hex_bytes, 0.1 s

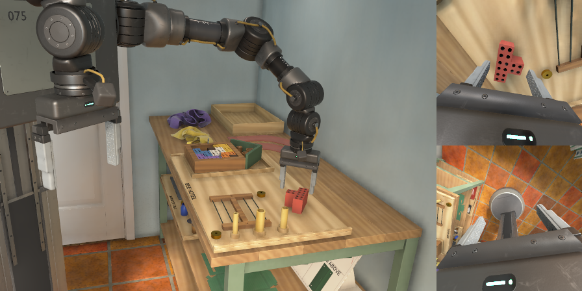R -203 246 580, 0 100 0, -56 0 -83, 110. L 258 513 1112, 0 100 0, -92 0 39, 79. Base. Camera 593, 1 33 94, 100 -3 0

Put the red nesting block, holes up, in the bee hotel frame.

800800800800800800000800800826800800800A4E800800800
